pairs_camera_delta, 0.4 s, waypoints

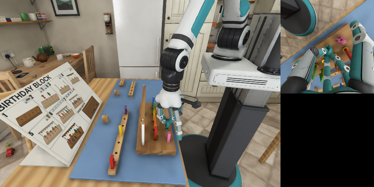R 114 109 548, 3 86 51, -100 -1 6, 8, tips 0 -12 147, 92 -29 144, 7 10 147, -7 9 147, -91 -29 144. Base. Camera 473, -2 -86 -51

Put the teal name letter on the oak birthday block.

position x=-1 y=+9 z=+6 rotation rx=+0.1 ry=-0.1 rz=+0.0 grip=-8 thumb thumb_x=+0 thumb_y=+8 thumb_z=-4 index index_x=+0 index_y=+0 index_z=+0 middle middle_x=-3 middle_y=-6 middle_z=-4 ring ring_x=+3 ring_y=-6 ring_z=-3 little little_x=+0 little_y=+0 little_z=+0
